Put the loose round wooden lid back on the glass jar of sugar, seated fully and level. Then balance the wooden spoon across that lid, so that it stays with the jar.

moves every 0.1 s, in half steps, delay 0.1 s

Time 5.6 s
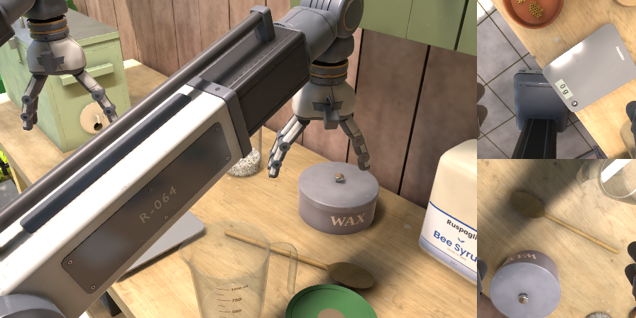C532 R530600403500600500400500497126t500425646i512574647m488574647e514546386 L424590429500600499600500502126t500575645i512426647m488426647e412537409

R499498498 L499498498
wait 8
R496496501t500501500i500499500m500499500 L496498498
R486500511502504499500t500505500i500495500m500495500 L480498497
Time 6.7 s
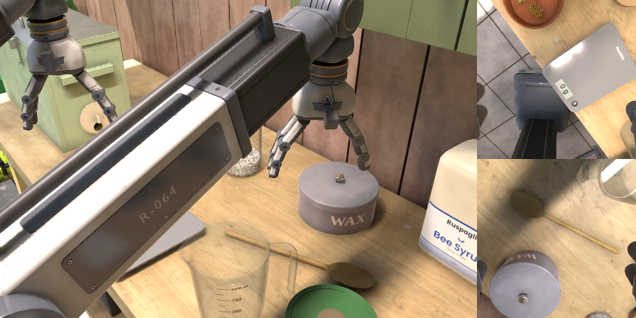C532 R530600403500600500400500497126t500425646i512573647m488573647e514546386 L424590429500600499600500502126t500575645i512426647m488426647e412537409

R471508524502510499500 L462496496
R451516544503516498500t500504500i500496500m500496500 L445496496
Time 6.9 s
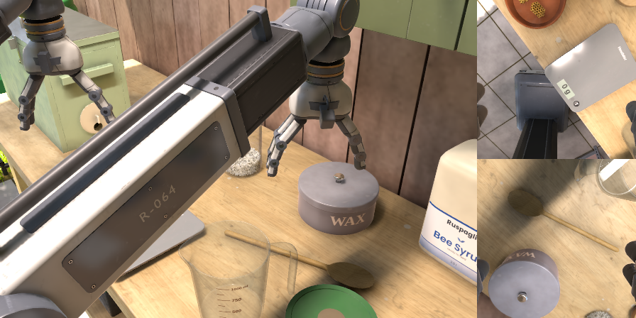C532 R527601405500600501400500501123t500429646i512569647m488569647e511547387 L421590429500600500600500502126t500575645i512426647m488426647e409537409

R437520560506520498500t500502501 L438498497
R429524568506522498500t500511503i500492502m500492502 L435498496
